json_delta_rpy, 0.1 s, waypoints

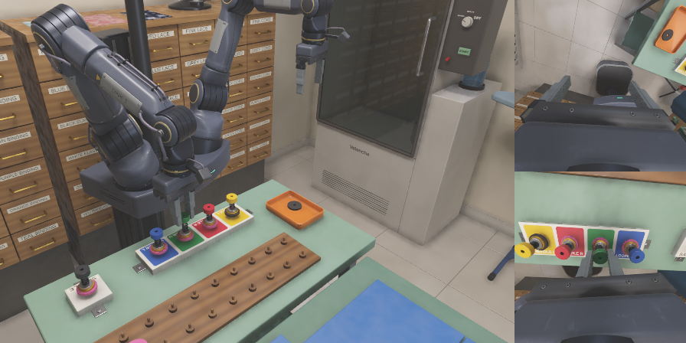R 402 -314 83, 0 0 -100, -12 -99 0, 26. L 443 213 260, 0 0 -100, 0 -100 0, 110. Base. Camera 928 -832 624, -46 73 -50, 84 54 1

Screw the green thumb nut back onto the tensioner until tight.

{"right": {"position": {"x": 1.0, "y": 0.2, "z": -6.8}, "rotation": {"roll": 0.0, "pitch": 0.0, "yaw": -0.1}, "grip": 0.00}, "left": {"position": {"x": 0.0, "y": 0.0, "z": -0.2}}, "base": {"forward": 0.6, "left": 0.0, "turn_left": 0.0}}
